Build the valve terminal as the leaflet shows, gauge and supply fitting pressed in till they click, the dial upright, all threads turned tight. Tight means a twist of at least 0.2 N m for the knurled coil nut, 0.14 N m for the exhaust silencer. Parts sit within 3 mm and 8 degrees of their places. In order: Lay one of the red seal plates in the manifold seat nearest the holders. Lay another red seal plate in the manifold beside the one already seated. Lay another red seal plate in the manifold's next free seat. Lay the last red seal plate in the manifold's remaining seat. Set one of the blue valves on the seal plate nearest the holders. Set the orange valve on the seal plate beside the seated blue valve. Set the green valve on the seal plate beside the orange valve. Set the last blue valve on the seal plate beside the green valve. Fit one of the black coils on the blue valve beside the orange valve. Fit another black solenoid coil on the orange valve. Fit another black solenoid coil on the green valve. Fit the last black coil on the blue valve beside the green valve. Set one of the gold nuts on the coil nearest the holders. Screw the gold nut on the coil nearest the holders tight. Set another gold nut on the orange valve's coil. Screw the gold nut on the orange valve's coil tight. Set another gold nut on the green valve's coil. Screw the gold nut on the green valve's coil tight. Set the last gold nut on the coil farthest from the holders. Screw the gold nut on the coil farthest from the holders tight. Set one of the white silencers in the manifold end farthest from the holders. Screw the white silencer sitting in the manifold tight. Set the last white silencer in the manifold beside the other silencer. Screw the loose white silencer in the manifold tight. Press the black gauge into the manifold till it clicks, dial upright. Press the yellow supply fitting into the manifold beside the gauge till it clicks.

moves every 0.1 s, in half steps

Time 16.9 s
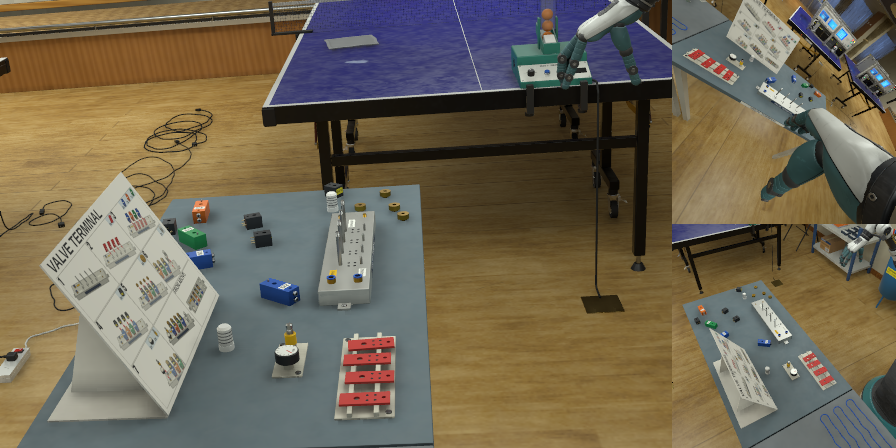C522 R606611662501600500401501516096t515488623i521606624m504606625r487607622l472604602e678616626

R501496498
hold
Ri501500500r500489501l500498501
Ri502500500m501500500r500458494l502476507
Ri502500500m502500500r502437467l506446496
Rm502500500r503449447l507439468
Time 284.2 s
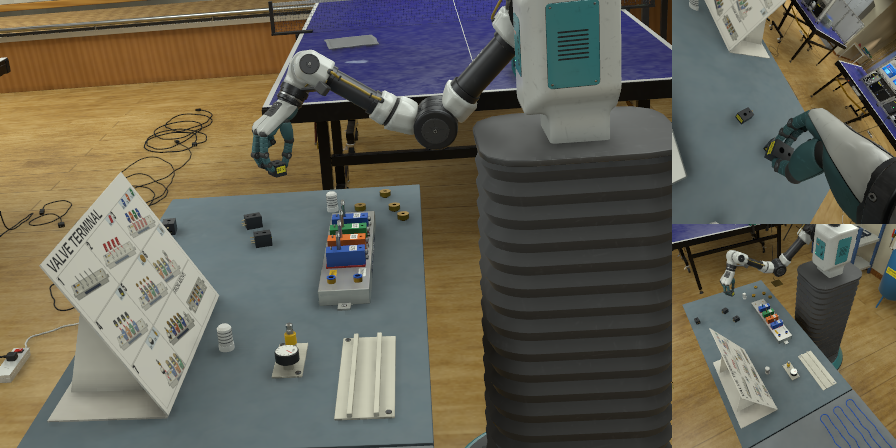C522 R453670765500600500415500447022t515528624i525564626m506565625r490542556l478542551e541652760

R465480447500512500500
R481488468500508500500
R492494486
hold
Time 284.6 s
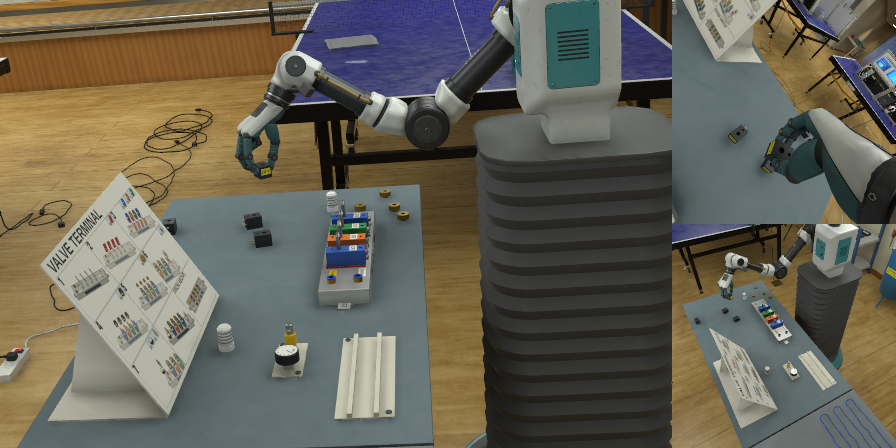C522 R446667755500600500411500454022t515528624i525564626m506565625r490542556l478542551e536649751

R501496498t505535485r500501500
hold
hold
B498498505
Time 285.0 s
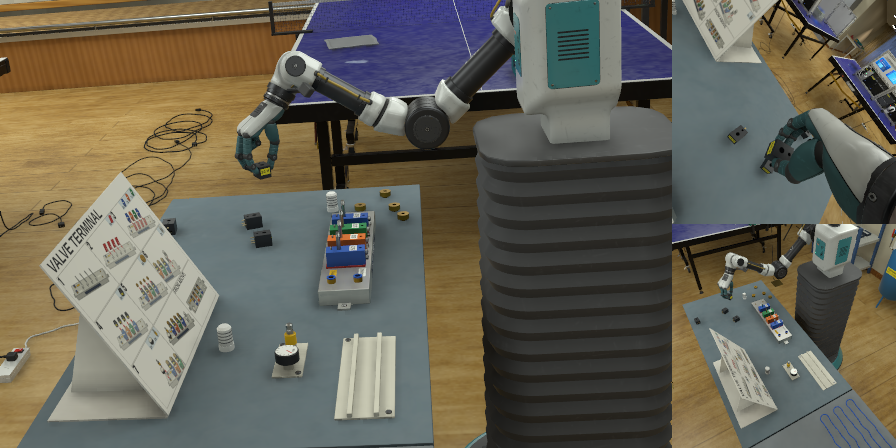C522 R445667755500600500411500454022t515528624i525564626m506565625r490543556l478542551e536649751

B495494513
B492489523
B489484532
B486479540
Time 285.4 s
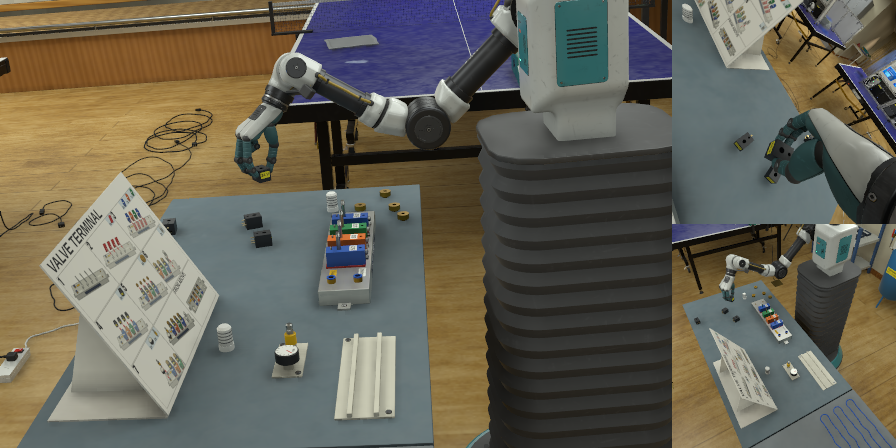C522 R446667748500600500415500447022t515528624i525564626m506565625r490543556l478542551e537649752

B484475548
B482472555
B480469563
B478466568
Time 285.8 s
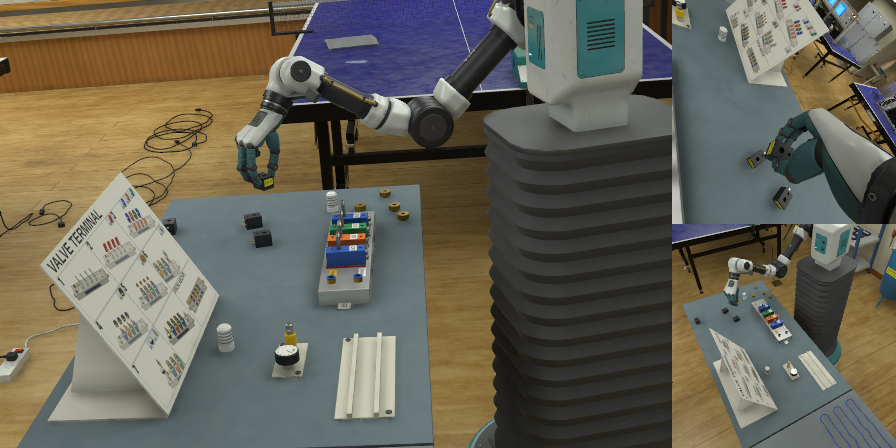C522 R448667734500600500426500433022t515528624i525564626m506565625r490543556l478542551e537649753

B477463573
B476462575
R502496499 B475460579
B475459580
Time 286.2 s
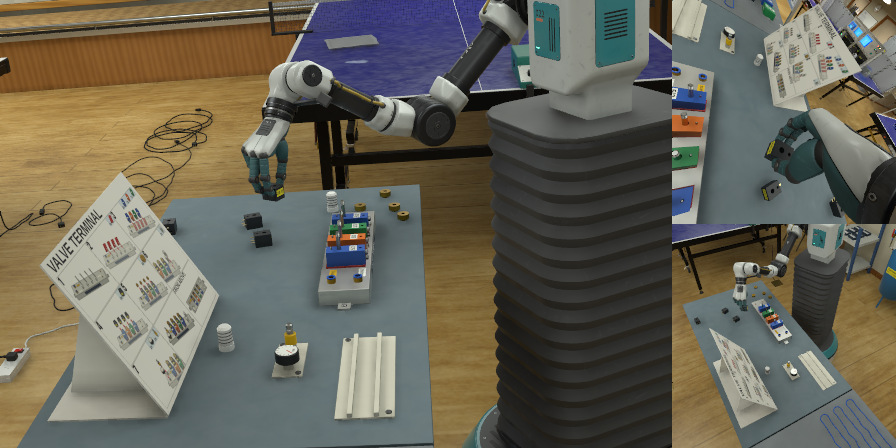C522 R455667715500600500444500417022t515528624i525564626m506565625r490543556l478542551e537649755

Rt506535485i496480493 B475459581
B475460579
B475461577
B476463574
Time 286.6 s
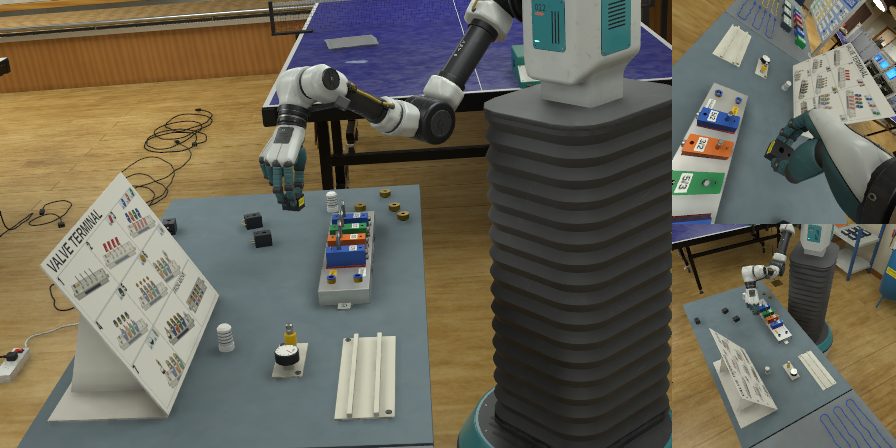C522 R465667701500600500462500407022t516528624i523565626m506565625r490543556l478542551e537649757

B478464571
B480467565
B481470559
B483474552
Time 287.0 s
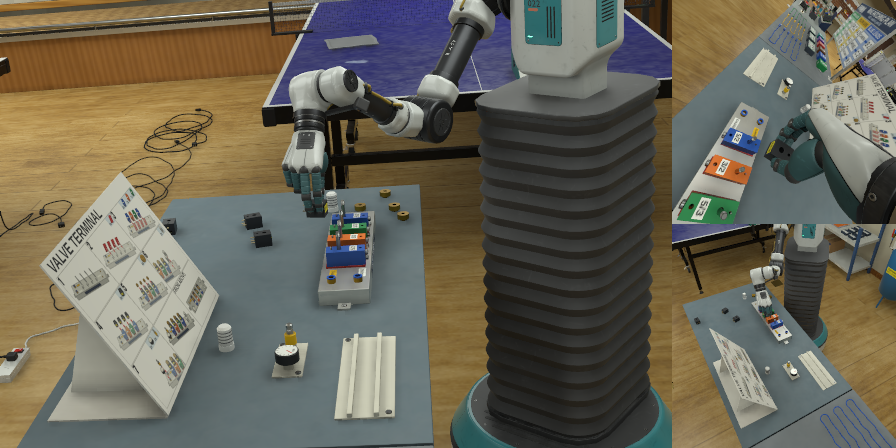C522 R478667688500600500484500401022t517528624i523565626m506564625r490543556l478542551e536649758

B485478544
B488483536
B491487527
B494492517
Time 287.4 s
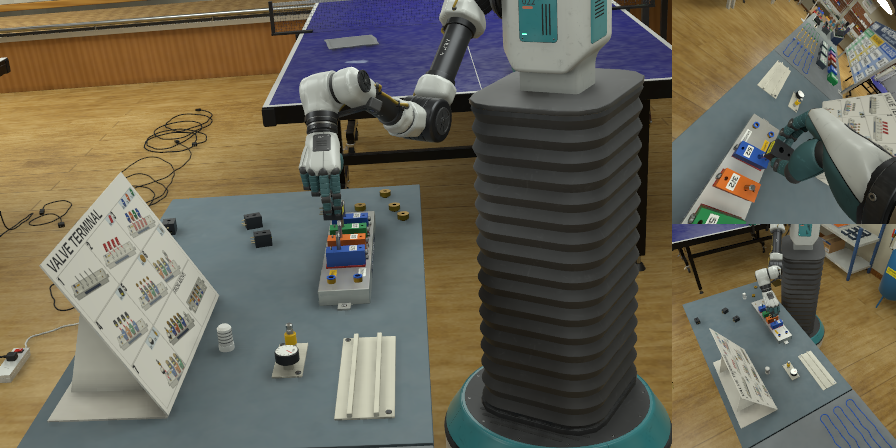C522 R485667683500600500494500400022t517528624i523565626m506564625r490543556l478542551e536649758

Rt503535485m499485493 B497496508
hold
hold
hold
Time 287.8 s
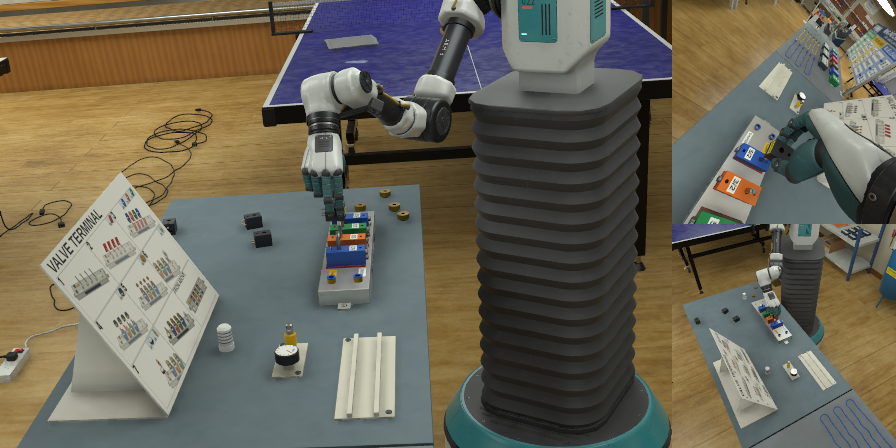C522 R486667682500600500495500400022t516528624i523565626m506565625r490543556l478542551e536649759

hold
R499500504
R499506504
R501512502
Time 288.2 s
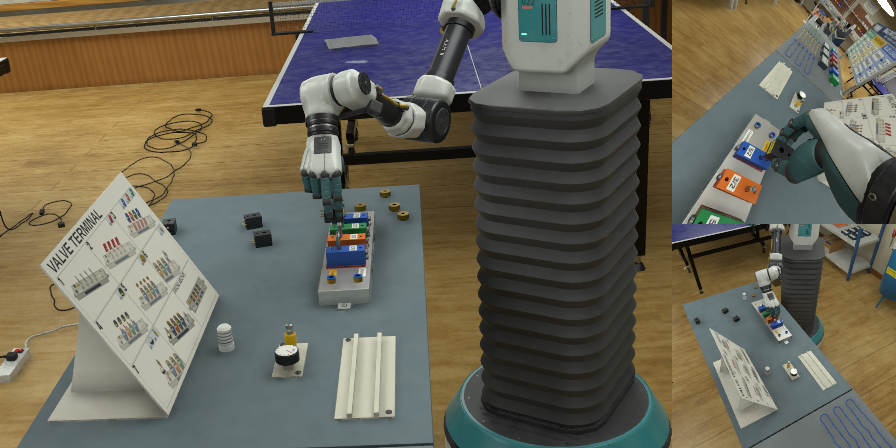C522 R485669683500600500495500400022t516528624i523565626m506565625r490543556l478542551e535649759

R502514501
R502510501
R502504499
hold
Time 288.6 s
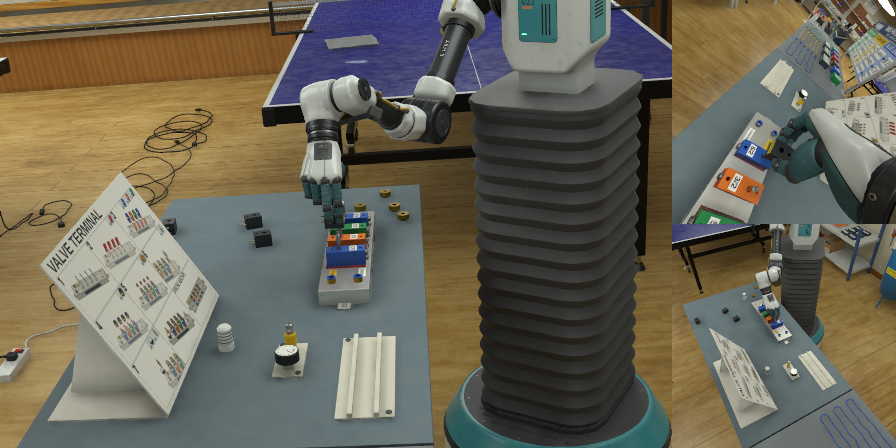C522 R485671683500600500495500400022t516528624i523565626m506565625r490543556l478542551e536650760

Rt503535485
hold
hold
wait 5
R502500501
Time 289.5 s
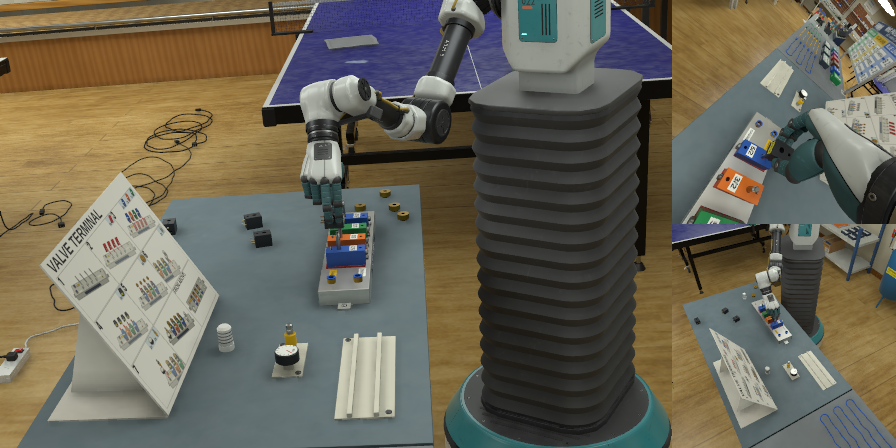C522 R485671683500600500495500400022t515528624i523565626m506565625r490543556l478542551e536650760

R502502499500498500500
R502504499
R502504499t502534485m500485494
R502508501501500502500
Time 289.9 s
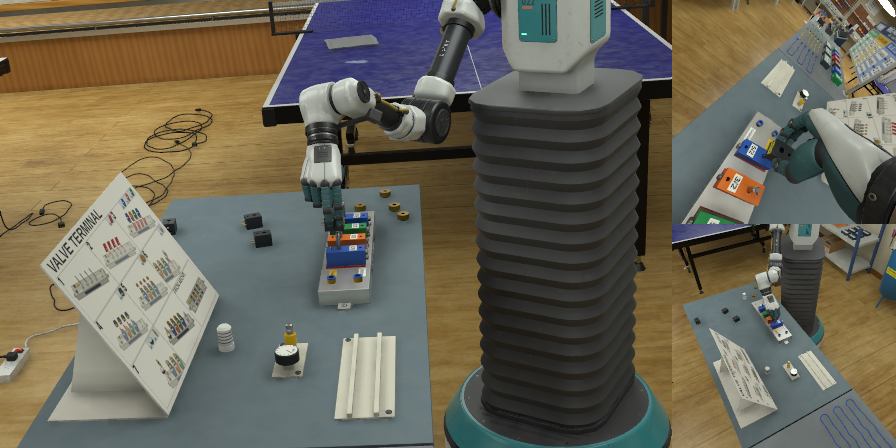C522 R485673683500600500496500400022t515528624i523565626m506565625r490543556l478542551e536650760

R502506501
R504506501
R504506501
hold
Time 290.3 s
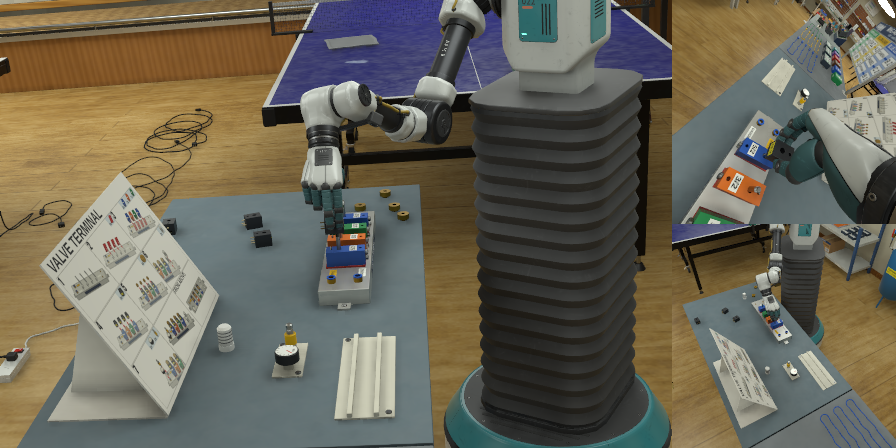C522 R485674683499600500495500400021t513528624i523564626m507565626r490543556l478542551e536650761

hold
R502502499t506534486m499484493
R502498501
hold
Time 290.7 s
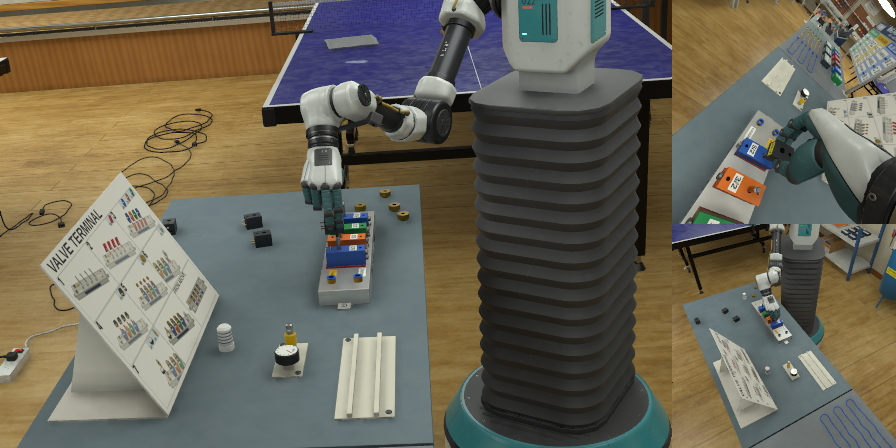C522 R485674683499600500495500400022t513528624i523564626m507565626r490543556l478542551e536650760

R502498501
hold
R504498499
hold
R506498498
R506498500
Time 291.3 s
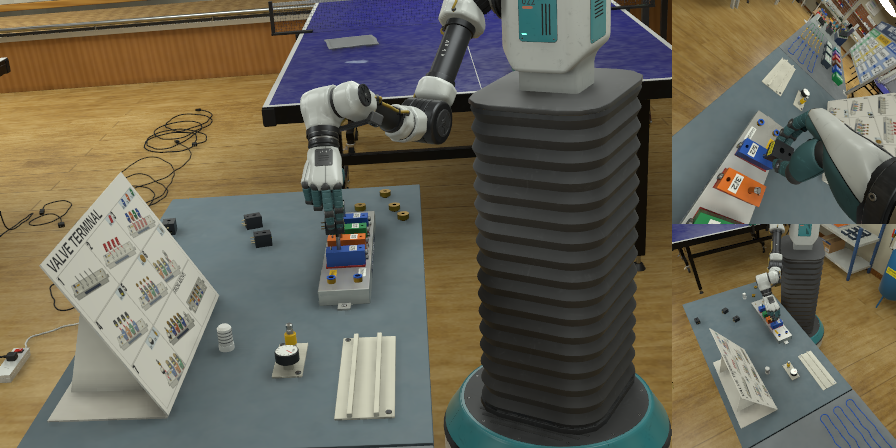C522 R485674683500600500496500400022t514528624i523564626m507565626r490543556l478542551e536650760

hold
R503494503t506535485
R503494505
R502496506
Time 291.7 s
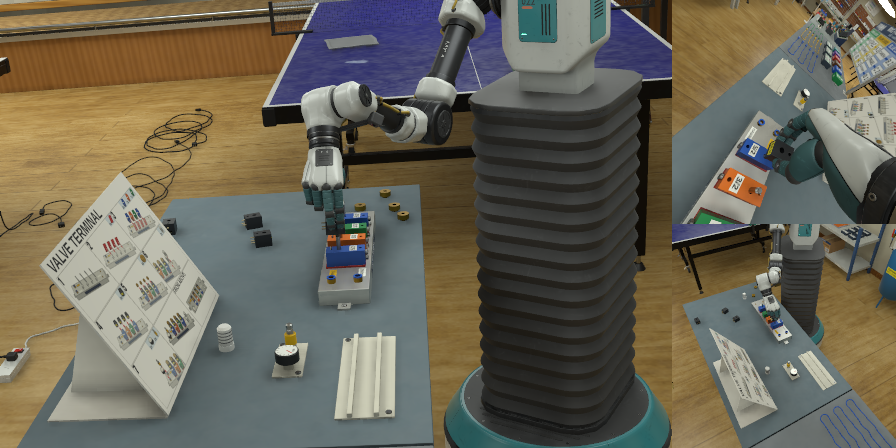C522 R486674683500600500496500400022t514528624i523564626m507565626r490543556l478542551e536651761

R499496504
R499496502
R499496502
R498496501
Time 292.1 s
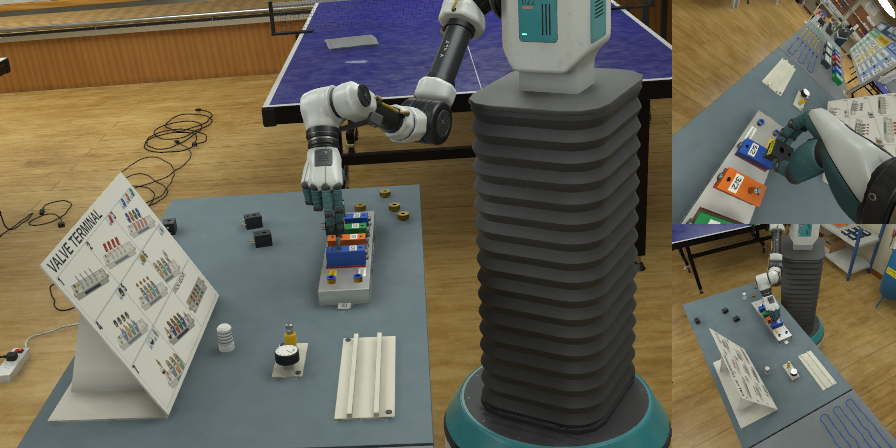C522 R485674683500600500496500400022t515528624i523564626m507565626r490543556l478542551e536650761

R499496498
R504494499
R508494498t506535486i497480492
R508496500
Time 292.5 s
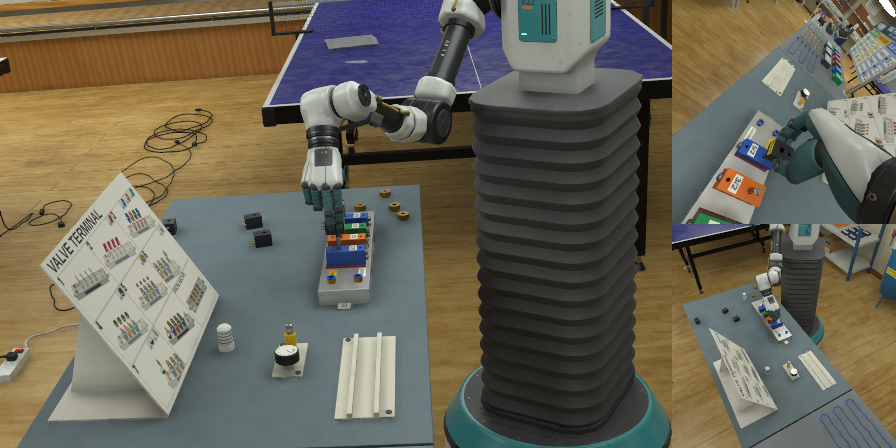C522 R485674682500600500495500400022t515528624i523564626m507565625r490543556l478542551e536650760

R507496502
R503496503
R501496502
R501500502
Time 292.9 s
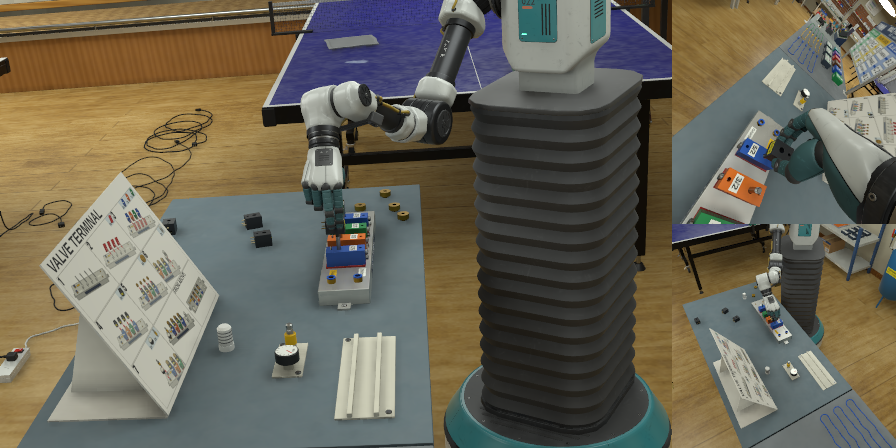C522 R485674683500600500496500400022t515528624i523564626m507565625r490543556l478542551e536650760

R501504502
hold
hold
hold
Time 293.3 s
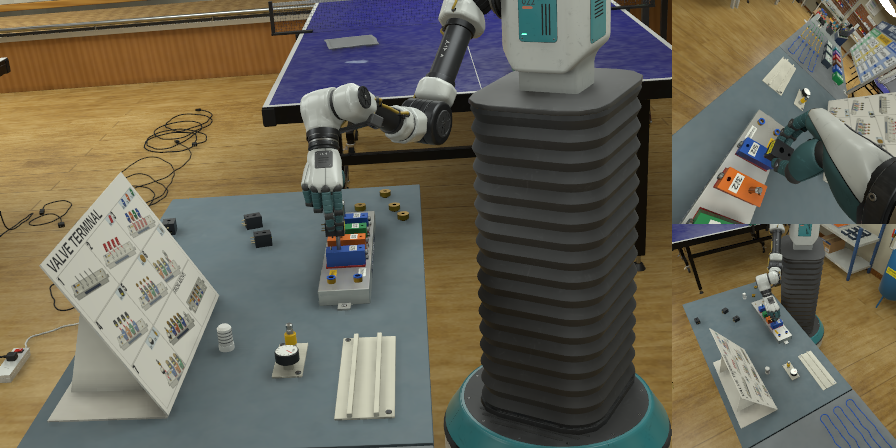C522 R485675683500600500496500400022t516528624i523565626m507565625r490543556l478542551e536650761

R502506501
R502512501
R502510501
hold
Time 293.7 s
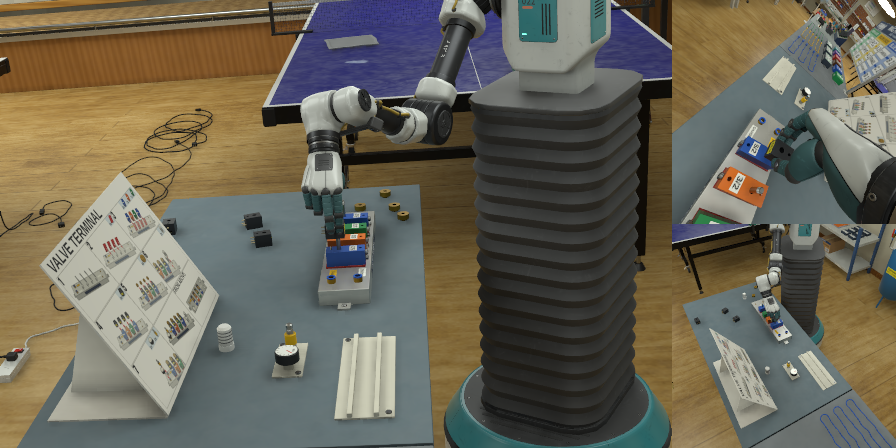C522 R485677683499600500496500400022t516528624i523564626m507565625r490543556l478542551e536651761

hold
R502500501
hold
R502498501
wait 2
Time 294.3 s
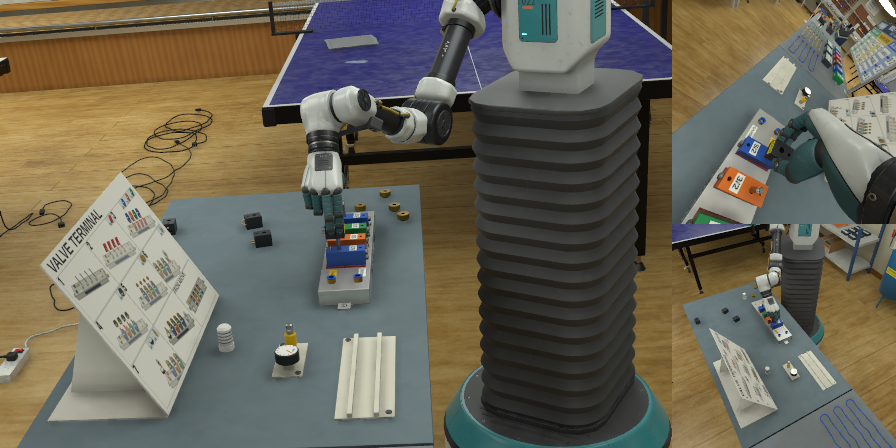C522 R485677683500600500496500400022t516528624i523565626m507565625r490543556l478542551e536651761

R502498499
R504498499
hold
R506498500
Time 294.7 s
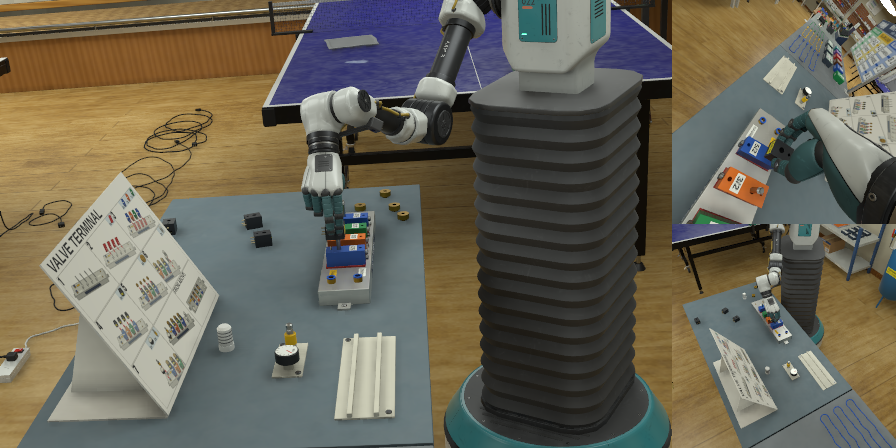C522 R485677683500600500496500400022t516528624i523565626m507565625r490543556l478542551e536651761

R507496502
R505494503
R503494503
R501494504
R501496504
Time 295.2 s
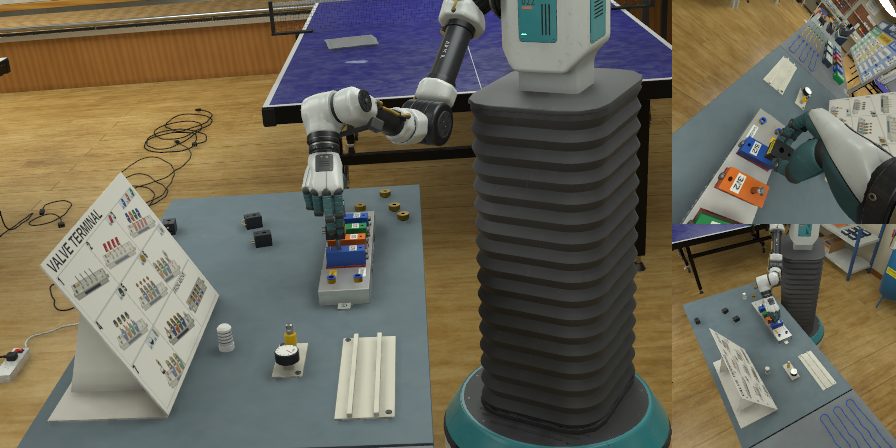C522 R485677683500600500496500400022t516528624i523565626m507565625r490543556l478542551e537651761

R501496502t504534485
hold
R501498502
R502500501
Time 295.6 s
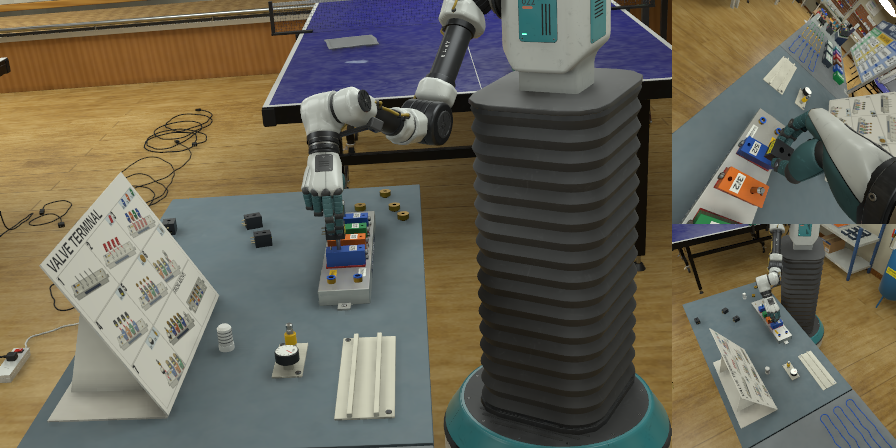C522 R485677683500600500496500400022t516528624i523565626m507565625r490543556l478542551e536651761

hold
hold
hold
R504510501
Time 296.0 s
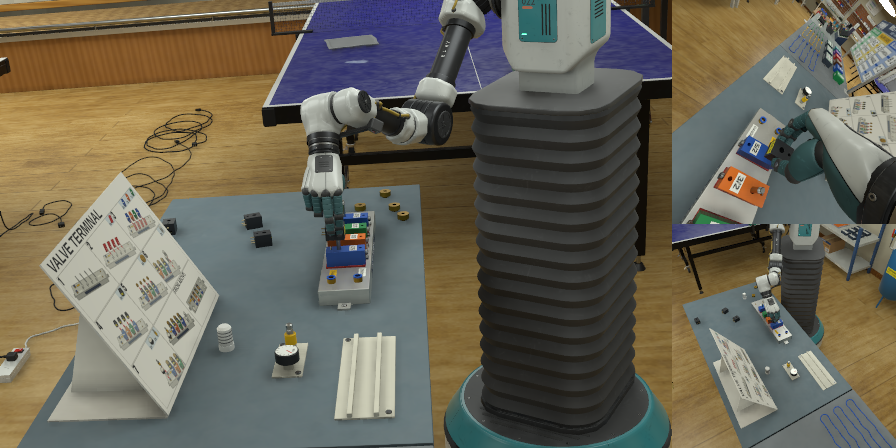C522 R485677683500600500496500400022t516528624i523565626m507565625r490543556l478542551e537651761

R502522501
R502522501
R502512501
R502506501
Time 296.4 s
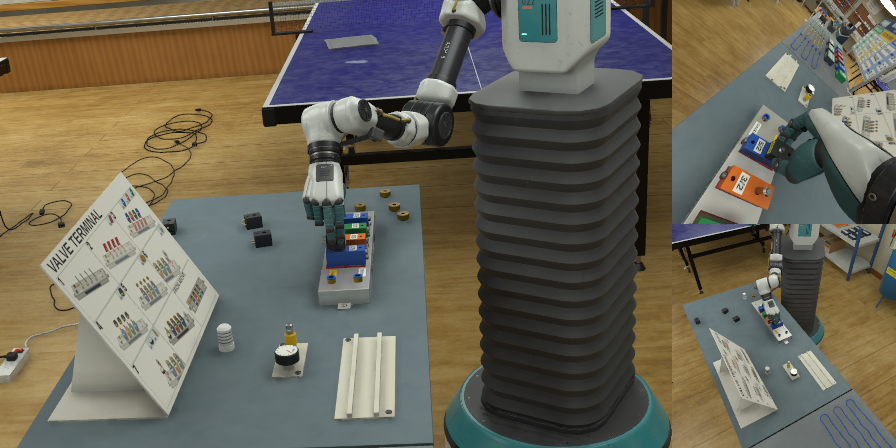C522 R485682683500600500495500400022t516528624i523565626m507565625r490543556l478542551e537652762

R502506501t503534486m498484493
hold
hold
hold
